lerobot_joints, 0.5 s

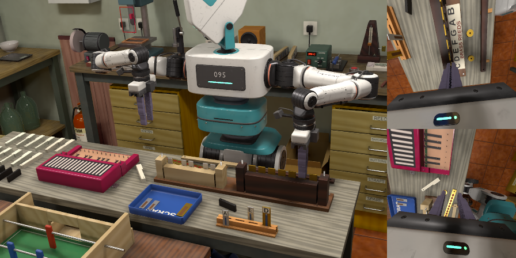R joints 108 65 -81 130 -68 103 -20, 315 -248 182, 0 0 -100, -100 1 0, 37. L joints 98 73 -89 106 -86 97 -57, 421 387 108, 1 0 -100, -100 0 -1, 3. Torso joints 309. Base. Camera 1779 690 906, -81 -41 -41, -42 91 -8
{"right_j1.pos": 108.0, "right_j2.pos": 64.6, "right_j3.pos": -81.2, "right_j4.pos": 130.2, "right_j5.pos": -67.5, "right_j6.pos": 103.4, "right_j7.pos": -20.5, "right_grip.pos": 29, "left_j1.pos": 97.8, "left_j2.pos": 73.0, "left_j3.pos": -89.5, "left_j4.pos": 105.6, "left_j5.pos": -85.8, "left_j6.pos": 96.7, "left_j7.pos": -57.0, "left_grip.pos": 2, "t1.pos": 308.9, "forward.pos": 0.0, "left.pos": 0.0, "turn_left.pos": 0.0}

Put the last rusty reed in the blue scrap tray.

{"right_j1.pos": 108.1, "right_j2.pos": 64.5, "right_j3.pos": -81.2, "right_j4.pos": 130.1, "right_j5.pos": -67.5, "right_j6.pos": 103.4, "right_j7.pos": -20.4, "right_grip.pos": 29, "left_j1.pos": 105.7, "left_j2.pos": 71.0, "left_j3.pos": -89.0, "left_j4.pos": 102.7, "left_j5.pos": -81.5, "left_j6.pos": 103.9, "left_j7.pos": -57.1, "left_grip.pos": 0, "t1.pos": 308.6, "forward.pos": -0.2, "left.pos": 0.0, "turn_left.pos": 0.0}
